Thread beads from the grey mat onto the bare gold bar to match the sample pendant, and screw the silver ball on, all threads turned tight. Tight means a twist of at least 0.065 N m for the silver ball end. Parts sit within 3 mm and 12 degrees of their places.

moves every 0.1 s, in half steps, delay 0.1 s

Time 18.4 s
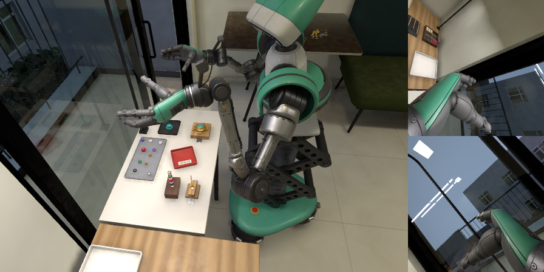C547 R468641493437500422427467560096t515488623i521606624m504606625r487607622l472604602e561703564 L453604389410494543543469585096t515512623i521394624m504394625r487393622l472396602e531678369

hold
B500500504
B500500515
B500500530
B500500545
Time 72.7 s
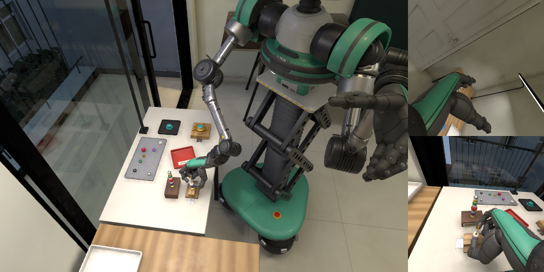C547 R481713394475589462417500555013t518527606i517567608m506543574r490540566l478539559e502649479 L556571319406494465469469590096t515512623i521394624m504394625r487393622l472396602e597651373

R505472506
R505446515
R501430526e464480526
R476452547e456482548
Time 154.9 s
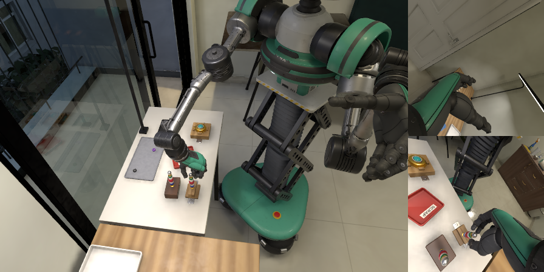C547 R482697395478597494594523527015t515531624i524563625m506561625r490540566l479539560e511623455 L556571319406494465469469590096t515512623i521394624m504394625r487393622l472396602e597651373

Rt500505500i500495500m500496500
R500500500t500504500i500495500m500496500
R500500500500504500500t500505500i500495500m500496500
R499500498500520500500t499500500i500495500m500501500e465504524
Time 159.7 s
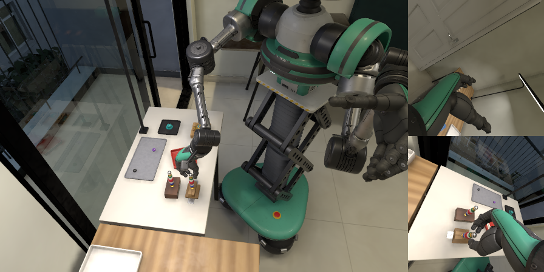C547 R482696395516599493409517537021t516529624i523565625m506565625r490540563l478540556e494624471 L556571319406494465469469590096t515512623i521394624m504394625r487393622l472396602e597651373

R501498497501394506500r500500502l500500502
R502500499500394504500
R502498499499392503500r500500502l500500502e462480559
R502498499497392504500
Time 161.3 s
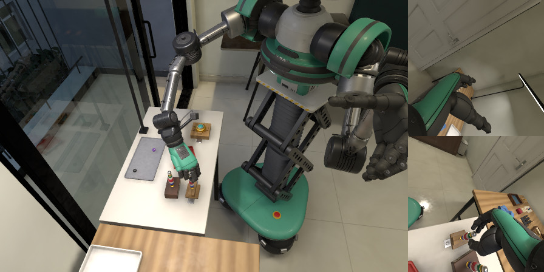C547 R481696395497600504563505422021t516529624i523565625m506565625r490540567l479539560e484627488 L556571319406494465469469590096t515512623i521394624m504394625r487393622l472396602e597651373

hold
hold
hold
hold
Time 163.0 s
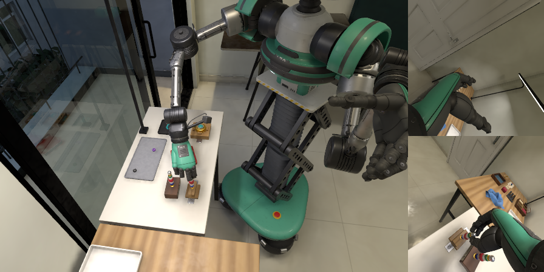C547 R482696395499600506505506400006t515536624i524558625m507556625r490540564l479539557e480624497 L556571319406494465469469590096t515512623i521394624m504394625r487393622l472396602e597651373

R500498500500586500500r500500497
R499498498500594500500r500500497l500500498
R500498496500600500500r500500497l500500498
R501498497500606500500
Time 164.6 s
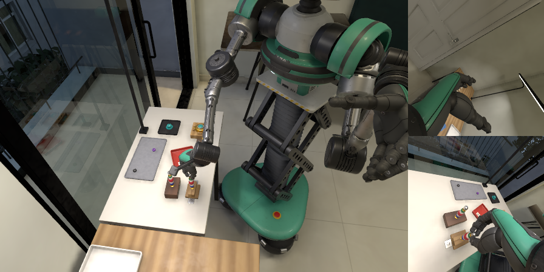C547 R481696394503600495448506585006t515536624i524558625m507556625r490543556l478541551e515628454 L556571319406494465469469590096t515512623i521394624m504394625r487393622l472396602e597651373

hold
Rt501506498
Rm500497499
R503500501
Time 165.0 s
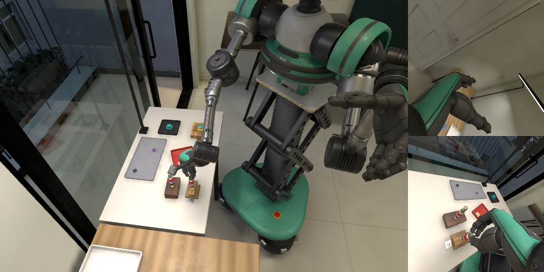C547 R481696394503600495448506585006t515536624i523558625m506556625r490543557l478542552e515628454 L556571319406494465469469590096t515512623i521394624m504394625r487393622l472396602e597651373

hold
hold
hold
Rt501503499i500499499m500499499
R500502500500498500500t500499500i500501500m500501500
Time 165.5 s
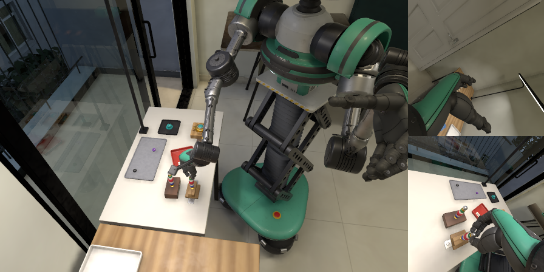C547 R482696394503600495448506585006t515535624i523558625m506556625r490543557l478542552e515628455 L556571319406494465469469590096t515512623i521394624m504394625r487393622l472396602e597651373

hold
R500502500500494500500t500498500i500502500m500502500
R500500500500474500500t500498500i500502500m500502500
R499500503501452502500t500497500i500504500m500504500e440510542
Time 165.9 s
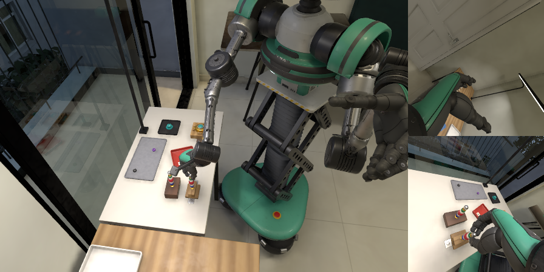C547 R482697394504600495441506580011t515533624i524560625m506558625r490543557l478542552e512630457 L556571319406494465469469590096t515512623i521394624m504394625r487393622l472396602e597651373

R499498503501426502500t500496500i500504500m500507500r500498503l501498502
R501498502500404500500r500497504l501498503
R501498502499392498500i500502500r500499506l501498504
R504500503500388500500t500499500r500500504l500499505e429484579
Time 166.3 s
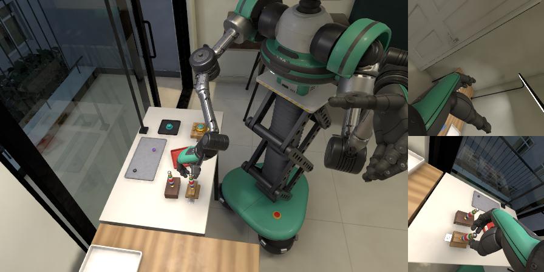C547 R482697394505600499404506527019t515530624i524564625m506565625r490540561l479539555e496630471 L556571319406494465469469590096t515512623i521394624m504394625r487393622l472396602e597651373

R503500501500388500500r500500504
R503498501500388500500l500500503e445476580
R503498501499386498500r500500502
R503498501499388498500e464476568
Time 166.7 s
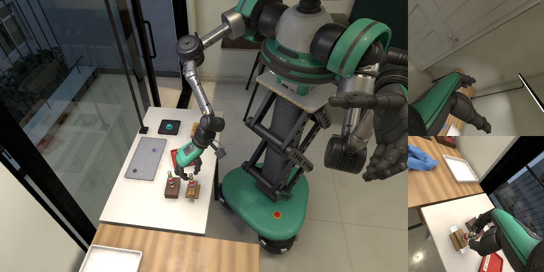C547 R482697395505600504416506446020t515529624i523565625m506565625r490540565l478539559e484626488 L556571319406494465469469590096t515512623i521394624m504394625r487393622l472396602e597651373

R500498500497394499500r500500501
R500498500497400499500e482470536
R497498499497410499500
R496496497497420499500
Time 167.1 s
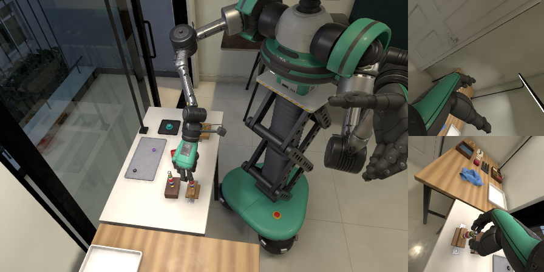C547 R482697396501600506475506403020t515529624i523565625m506565625r490540566l478539559e480620496 L556571319406494465469469590096t515512623i521394624m504394625r487393622l472396602e597651373

R498498496499426498500
R498496496500426500500
R499498498500424500500
R499498498497422499500
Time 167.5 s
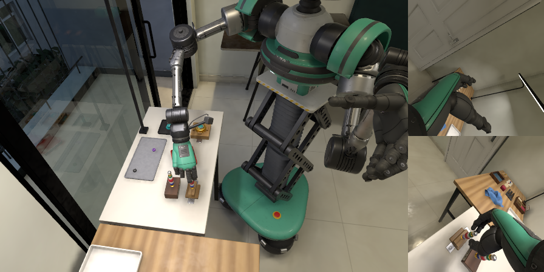C547 R482697396498600506529507405020t515529624i523565625m506565625r490540566l478539559e481623494 L556571319406494465469469590096t515512623i521394624m504394625r487393622l472396602e597651373

R499498498497414499500
R500500500500402500500
R500500500501404502500
R502500499498422501500
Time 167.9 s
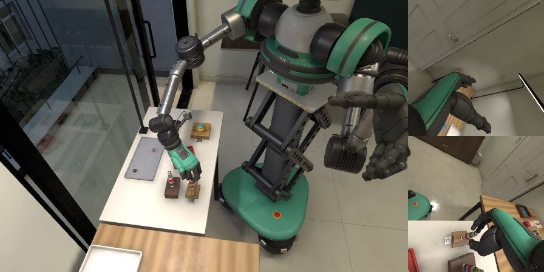C547 R481697395496600504577506437020t515529624i523565625m506565625r490540566l478539559e486628485 L556571319406494465469469590096t515512623i521394624m504394625r487393622l472396602e597651373

R500498500498446501500
R500498500501474502500
hold
hold
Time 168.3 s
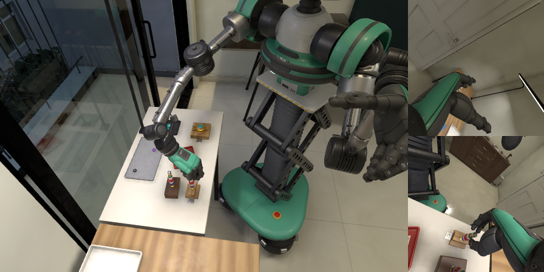C547 R482697395495600502594505465020t515529624i523565625m506565625r490540566l478539559e495627471 L556571319406494465469469590096t515512623i521394624m504394625r487393622l472396602e597651373

R498500501
hold
hold
Rt500504500i500496500m500495500
R499500498
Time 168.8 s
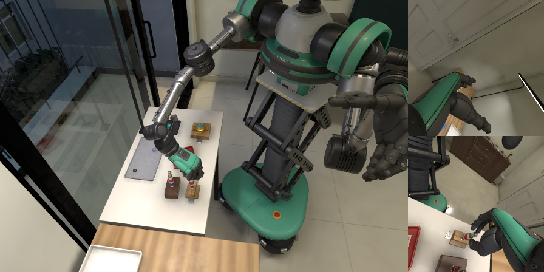C547 R481697395495600502593506465019t515530624i524564625m506564625r490540566l478539559e495627471 L556571319406494465469469590096t515512623i521394624m504394625r487393622l472396602e597651373

Rt500504500i500496500m500495500
Rt500503500i500496500m500495500
R500498500500502500500t500503500i500496500m500495500
Rt500503500i500496500m500495500
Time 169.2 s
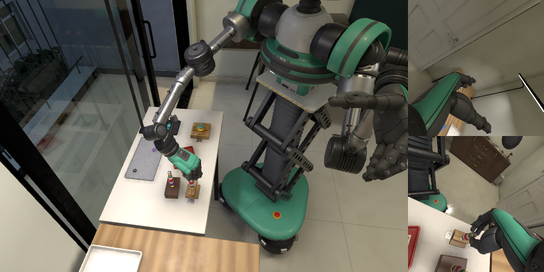C547 R481697395495600502593506464009t515534624i524558625m506558626r490540566l478539559e495627470 L556571319406494465469469590096t515512623i521394624m504394625r487393622l472396602e597651373

Rt500499500i500495500m500499499
R500500500500506500500i500495500m500500499
R500500500500524500500t501506498i500499499m500496498
R500500500500548500500t501513496i499498498m500494498r500500497l501501498e457502563
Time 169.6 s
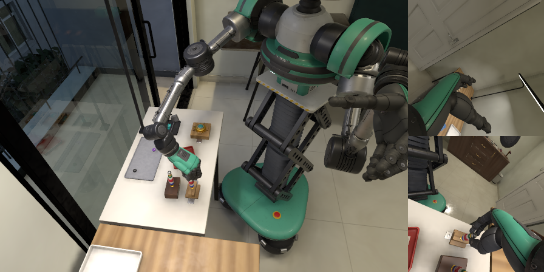C547 R481697395495600503590506457007t515533624i524555626m506557625r490540566l478539559e493628474 L556571319406494465469469590096t515512623i521394624m504394625r487393622l472396602e597651373

R499500503500576500500t502514496m500494498
R499498503500596500500t502514496i499495498m500493497r500500497l501500497
R501498502497596499500t502514496i498493498m499491496r500500497l500500498e459484580
R503498501497586499500t501513496r500500497l500500498
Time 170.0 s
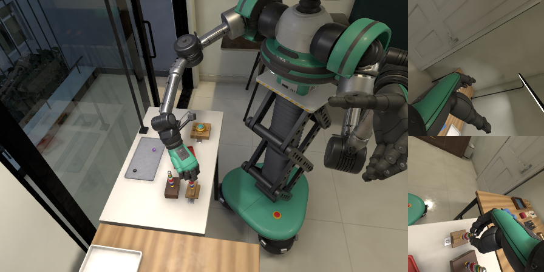C547 R481697395497600506548507412005t515537624i524556625m506556625r490540562l479539556e483626491 L556571319406494465469469590096t515512623i521394624m504394625r487393622l472396602e597651373

R503500501499580498500r500500497l500500498
R502500499499576498500r500500497l500501498e489480523
R502498499499576498500e497504517
R502498499500578500500r500501498l500501498
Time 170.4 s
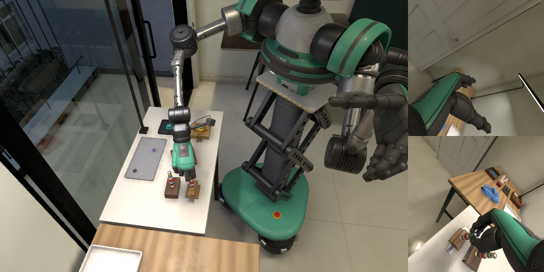C547 R482697395501600506493506400004t515537624i523556625m505555625r490540559l479540554e480623497 L556571319406494465469469590096t515512623i521394624m504394625r487393622l472396602e597651373

R500500500500586500500
R500500500500596500500
R499498498500604500500t502513495r499501499l500501498
R499498498500610500500e527522440
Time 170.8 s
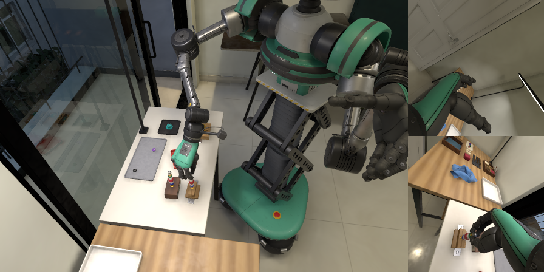C547 R482697395505600504432506427004t515537624i523556625m505555625r490541557l478541552e482627493 L556571319406494465469469590096t515512623i521394624m504394625r487393622l472396602e597651373

R499498498500614500500
R499498498503616501500i499495498r500501499
R502498499503616501500e558516414
R502498499502614499500
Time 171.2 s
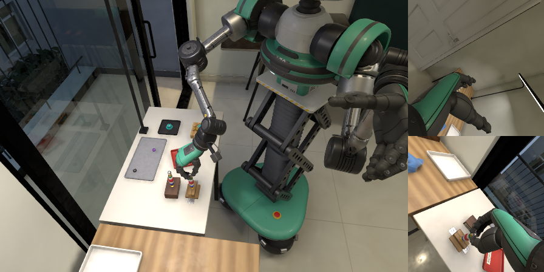C547 R482697394506600499400506503004t514536624i523556625m505555625r490542556l478542551e492632477 L556571319406494465469469590096t515512623i521394624m504394625r487393622l472396602e597651373

R503500501504612498500e574502413
R503500501504610498500e580486412
R503498501502596499500
R502498499500574500500
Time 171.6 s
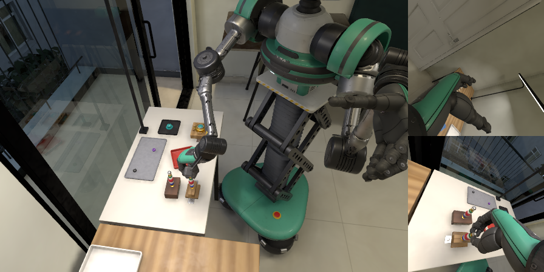C547 R481697394504600496431506573003t512537623i524556625m505555625r490542556l478542551e508630460 L556571319406494465469469590096t515512623i521394624m504394625r487393622l472396602e597651373

R501498502500546500500t505510497m501493497r500501500
R500498504500520500500t504507499i499496499m501495498
R499498503t503507498
Ri499495498
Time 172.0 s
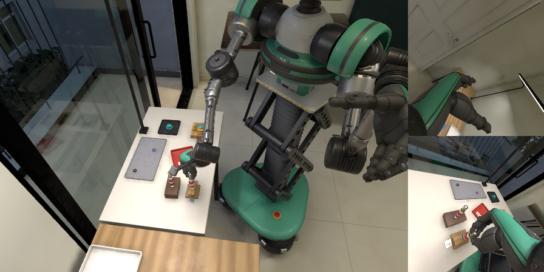C547 R482697394503600495448506585003t513538623i524557626m506555625r490543556l478542551e514629455 L556571319406494465469469590096t515512623i521394624m504394625r487393622l472396602e597651373

Rt503509498i498494498m500494498
Rt502508498
Rt501504499i499497499m500497499
Rt500500499i501500500m500500499
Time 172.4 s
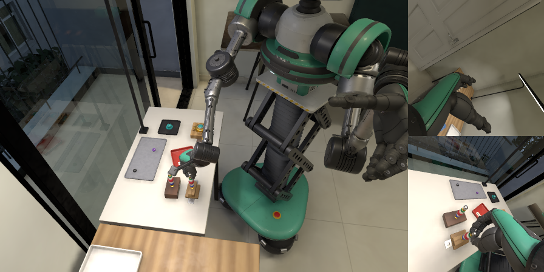C547 R482697394503600495448506585003t513538624i524557626m507555626r490543556l478542551e514629455 L556571319406494465469469590096t515512623i521394624m504394625r487393622l472396602e597651373

R500498500500498500500t500499500i500501500m500501500
Rt500498500i500502500m500502500
R500498500500486500500t500498500i499502500m500503500
R500498500500466500500t500497500i500503500m500504500
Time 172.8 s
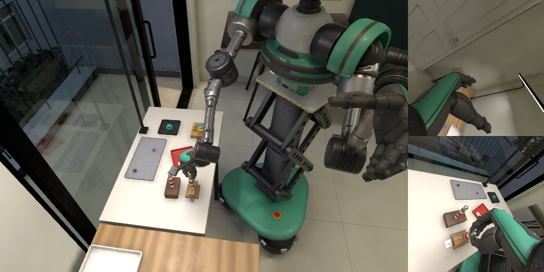C547 R482697394503600495446506584007t513536624i525559626m507556626r490543556l478542551e514629455 L556571319406494465469469590096t515512623i521394624m504394625r487393622l472396602e597651373

R499500503501440502500t501493500i499507499m500509499r500500503l500499501e436510551
R499500503500418500500t502493501i499505500m500507500r500500504l501498505
R499500503500406500500t502496501m500504500r500499504l500498504
R503500501500402500500r500496505l501499506
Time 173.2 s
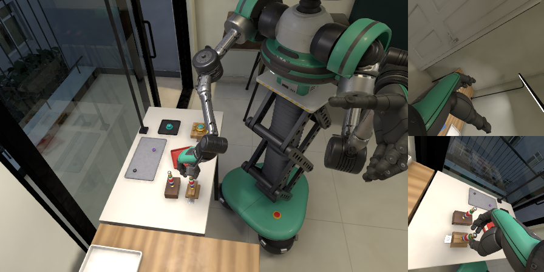C547 R481697394505600498409505540021t514529624i524565626m507565626r490543560l478540554e498631468 L556571319406494465469469590096t515512623i521394624m504394625r487393622l472396602e597651373

R503498501500400500500r500497504e437484571
R503498501500400500500r500498503l501500504
R501498502500402500500r500500502l500500502
R500498500499402498500r500500502e460478568
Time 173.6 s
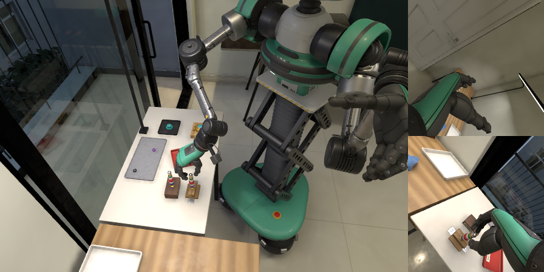C547 R482697395505600503405505468021t515529625i524565626m507565626r490539564l479539559e487628483 L556571319406494465469469590096t515512623i521394624m504394625r487393622l472396602e597651373

R500498500497414499500
R500498500498434501500r500501501
R500500500500460500500
R499498498499482498500
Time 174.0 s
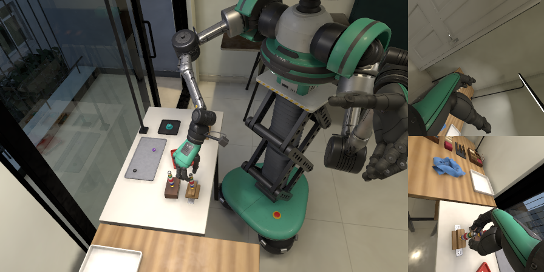C547 R482697395503600505432506427021t515529625i524565626m507565626r490540566l479539559e482625492 L556571319406494465469469590096t515512623i521394624m504394625r487393622l472396602e597651373

hold
hold
hold
R502500499500502500500t500504500i500495500m500496500
Rt500506500i500493500m500494500
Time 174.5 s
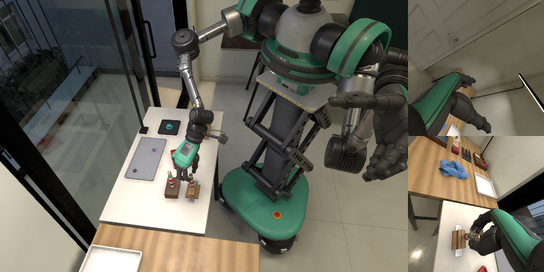C547 R482697395504600504434506425019t515530625i524564626m507564626r490540566l479539559e482625493 L556571319406494465469469590096t515512623i521394624m504394625r487393622l472396602e597651373

Ri500493500
Rt500505500i500493500m500494500
R500500500500502500500t500505500i500493500m500494500
Rt500500499i500495499m500494500
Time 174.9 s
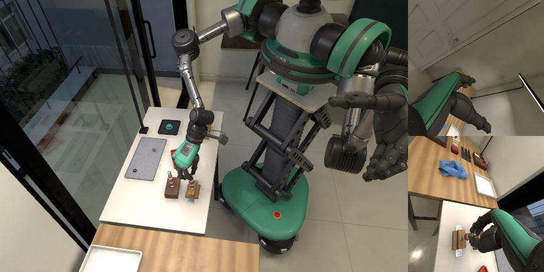C547 R482697395504600504433506426007t515535625i524556627m507557626r490540566l479539559e482625492 L556571319406494465469469590096t515512623i521394624m504394625r487393622l472396602e597651373

Rt501506498i499495498m500498498
Rt502514495i498494497m499496497r500500498l500500498
Rt503522492i498492496m499494495r500500497
Rt502521492i498490496m499492496l501500497
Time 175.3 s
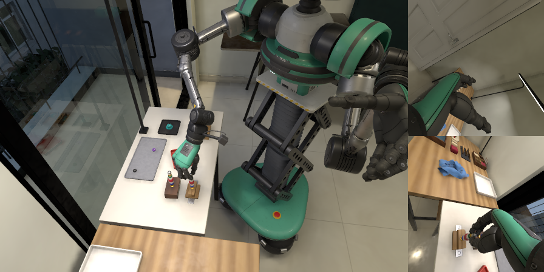C547 R482697395504600504433506426004t515536624i524555626m506556625r490540564l478539558e482625492 L556571319406494465469469590096t515512623i521394624m504394625r487393622l472396602e597651373

R500498500500502500500t502519493r500500497
R500498500500504500500r500500497l501501498
R500498500500514500500r500500497l500500498
R500498500500526500500r500500497l500500498e506498484
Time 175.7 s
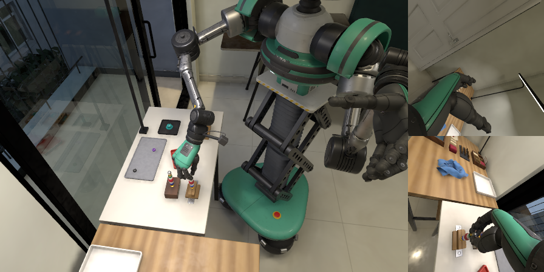C547 R482697395504600504429506429003t515538624i525555626m506556625r490540561l479540555e482625492 L556571319406494465469469590096t515512623i521394624m504394625r487393622l472396602e597651373

R502498499500544500500
R500498500500556500500m500491496r500501497l500501498
R502498499500562500500
R500498500500564500500
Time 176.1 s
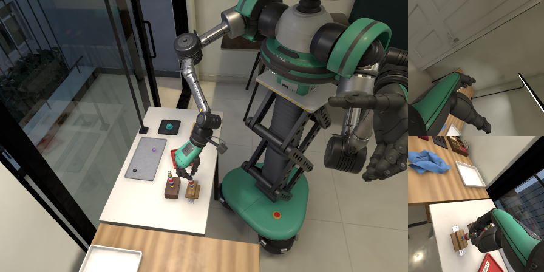C547 R482697394505600502408506461001t513539623i525554626m506556625r491541558l479541553e486627485 L556571319406494465469469590096t515512623i521394624m504394625r487393622l472396602e597651373

R500498500500562500500r499501499l500501498e527508454
R500498500500562500500
R500498500502562499500
R500498500502562499500t505516494r500501499
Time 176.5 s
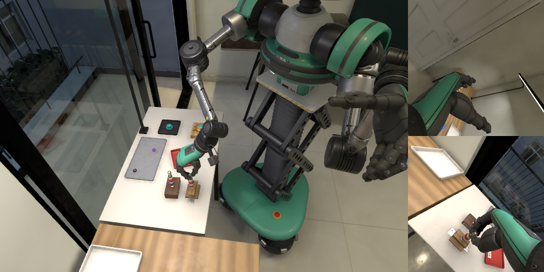C547 R482697394506600499400506507001t512539623i525554625m506557626r490542557l478542551e492630476 L556571319406494465469469590096t515512623i521394624m504394625r487393622l472396602e597651373

R500498500500562500500
R500498500500562500500
R500500500500562500500t507516494m499489494e544498452
R500498500500560500500
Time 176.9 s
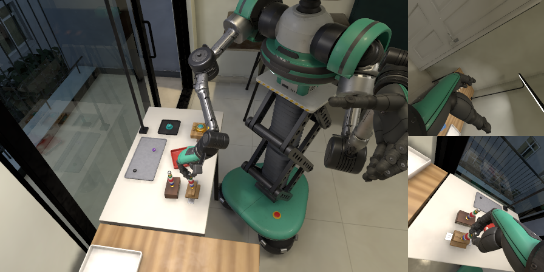C547 R482697394505600497414506551000t511539623i524551625m506557626r490542556l478542551e501631466 L556571319406494465469469590096t515512623i521394624m504394625r487393622l472396602e597651373

R500498500502550499500i498495498
R501498502502536499500t507513496i498496499m500490495
R501498502500518500500t507511497i499498499m500491496
Rt507512496m500490495
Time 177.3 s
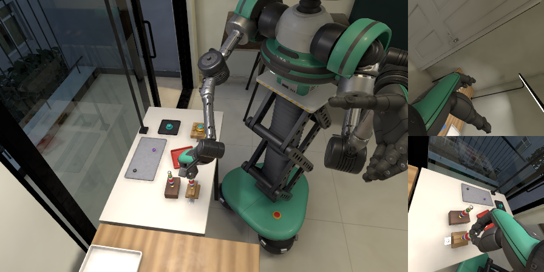C547 R482697394504600496431506572000t513539623i524551625m506558626r490542556l478542551e508630460 L556571319406494465469469590096t515512623i521394624m504394625r487393622l472396602e597651373

Rt506514495i499497499m499489495
Rt505516494i498496499m499488494
Ri498496498m499487493
hold
R500496500500502500500
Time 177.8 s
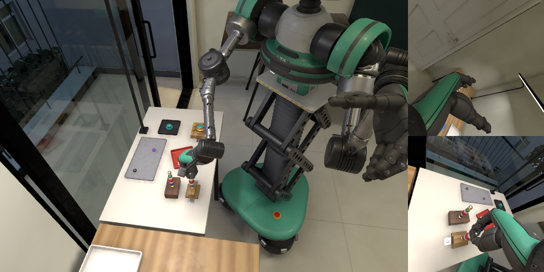C547 R482697394504600496431506572000t514539623i523551624m506558625r490542556l478542551e508630460 L556571319406494465469469590096t515512623i521394624m504394625r487393622l472396602e597651373

R499496498
R499496498
hold
Rt504516494i499497499m499488494
hold
Rt502508497i499498499m500494497
